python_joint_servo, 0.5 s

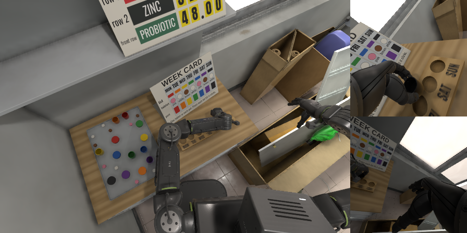R joints 157 81 -127 127 89 -81 45, 420 -315 372, 0 0 -100, 100 0 0, 81, tips 13 -10 103, 18 89 104, 3 90 105, -11 90 102, -24 88 86. L joints 79 5 -103 81 42 -72 90, 550 -78 68, 0 1 -100, -100 2 0, 34, tips 13 -15 104, 20 -62 105, 6 -61 105, -9 -35 47, -18 -35 43. Torso joints 732. Base. Camera 174 173 1009, 39 0 -92, -6 -100 -3
right.servo_j([2.736, 1.410, -2.215, 2.225, 1.553, -1.421, 0.790])
right.gripper.move(0.081)
right.move_thumb(0.013, -0.010, 0.103)
right.move_index(0.018, 0.089, 0.104)
right.move_middle(0.003, 0.090, 0.105)
right.move_ring(-0.011, 0.090, 0.102)
right.move_little(-0.024, 0.088, 0.086)
left.servo_j([1.373, 0.081, -1.789, 1.422, 0.733, -1.248, 1.566])
left.gripper.move(0.034)
left.move_thumb(0.013, -0.015, 0.104)
left.move_index(0.020, -0.062, 0.105)
left.move_middle(0.006, -0.061, 0.105)
left.move_ring(-0.009, -0.035, 0.047)
left.move_little(-0.018, -0.035, 0.043)
torso.move(0.732)
base.move(0.000, 0.000, 0.000)

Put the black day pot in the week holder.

right.servo_j([2.735, 1.407, -2.215, 2.226, 1.554, -1.419, 0.794])
left.servo_j([1.279, -0.207, -1.685, 1.006, 0.699, -1.203, 1.417])
left.gripper.move(0.019)
left.move_thumb(0.014, -0.031, 0.101)
left.move_index(0.019, -0.054, 0.104)
left.move_middle(0.005, -0.054, 0.103)
base.move(0.000, 0.000, -0.001)
